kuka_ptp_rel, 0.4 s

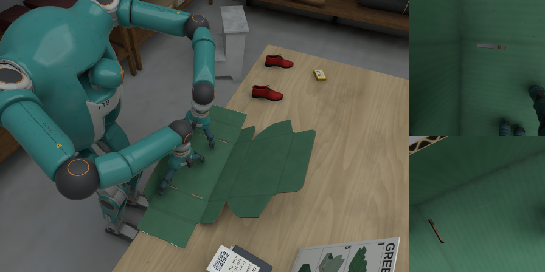R joints 80 45 -79 97 82 -77 1, 440 -107 809, -6 2 -100, 39 92 0, 126, tips 0 -93 133, 12 92 135, -12 93 135. L joints 85 35 -79 89 -90 83 67, 427 47 830, -17 0 -98, 98 -4 -17, 126, tips 0 74 145, 12 -74 146, -12 -74 146. Torso joints 470. Base. Camera 721 -621 1674, -23 62 -75, 94 34 -1

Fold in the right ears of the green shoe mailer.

R: PTP_REL {A1 -2.68, A2 10.49, A3 1.72, A4 6.84, A5 -3.49, A6 10.55, A7 -14.07}
R: SET_thumb({thumb_x 0.0, thumb_y 13.7, thumb_z 8.9})
R: SET_index({index_x 0.0, index_y -14.2, index_z 8.0})
R: SET_middle({middle_x 0.0, middle_y -13.4, middle_z 8.1})
L: PTP_REL {A1 -0.05, A2 -0.08, A3 0.00, A4 -0.15, A5 0.02, A6 0.00, A7 -0.10}
